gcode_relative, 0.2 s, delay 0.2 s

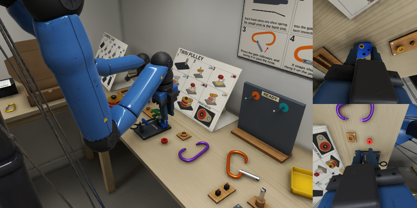R 441 -123 149, 12 3 -99, -99 -7 -12, 23. L 591 237 20, 0 0 -100, -69 -73 0, 41. Base. Camera -83 -731 652, 53 69 -49, 78 -63 -4

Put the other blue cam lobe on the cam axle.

T1 G91 G1 X-10.2 Y-24.3 Z0.4 A-0.1 B-0.5 C1.7 S23.1
T2 G91 G1 X-1.2 Y-4.1 Z42.0 A0.0 B-0.2 C1.5 S32.3
